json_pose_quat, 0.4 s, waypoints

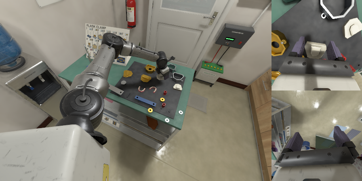R 479 -336 300, 0 0 -100, 0 -100 0, 94. L 461 661 72, 33 10 -94, 29 -96 -1, 67. Base. Head 83 53. Camera 169 74 675, 7 60 -80, 99 -12 0
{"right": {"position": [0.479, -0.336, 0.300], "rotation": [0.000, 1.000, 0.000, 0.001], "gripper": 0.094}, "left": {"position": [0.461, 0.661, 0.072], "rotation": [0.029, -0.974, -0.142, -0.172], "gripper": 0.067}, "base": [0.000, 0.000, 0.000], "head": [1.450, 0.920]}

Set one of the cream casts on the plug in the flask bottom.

{"right": {"position": [0.479, -0.336, 0.299]}, "left": {"position": [0.306, 0.667, 0.108], "rotation": [0.025, -0.975, -0.142, -0.171], "gripper": 0.057}, "head": [1.448, 0.920]}
